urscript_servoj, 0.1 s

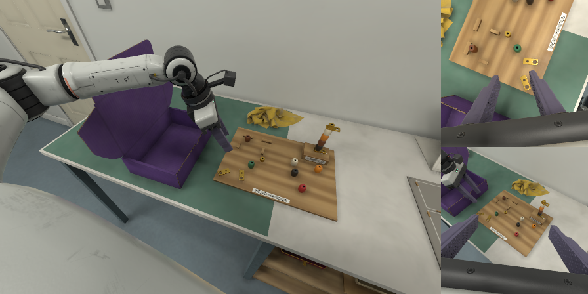R joints 72 61 -20 134 -82 89 35, 396 -168 427, 57 52 -64, 61 -78 -9, 128. L joints 80 58 -80 109 -96 70 -4, 505 202 157, 27 -29 -92, -81 -58 -6, 54. Torso joints 385. Base. Head 27 47. Camera 141 36 554, 61 31 -73, 45 -89 0
servoj([1.2568, 1.0727, -0.3571, 2.3318, -1.4342, 1.5615, 0.6043]) # right
rq_move(0) # right
servoj([1.3952, 1.0141, -1.3990, 1.9031, -1.6787, 1.2185, -0.0742]) # left
rq_move(148) # left
set_torso([0.385])
set_base([0.000, 0.000, 0.0000])
set_head([0.4699, 0.8200])

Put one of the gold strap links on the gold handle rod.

servoj([1.2493, 1.0760, -0.3546, 2.3343, -1.4349, 1.5570, 0.6021]) # right
servoj([1.3339, 0.8921, -1.4299, 1.8408, -1.7403, 1.1968, -0.0743]) # left
set_torso([0.387])
set_base([0.000, 0.000, -0.0004])
set_head([0.4678, 0.8199])
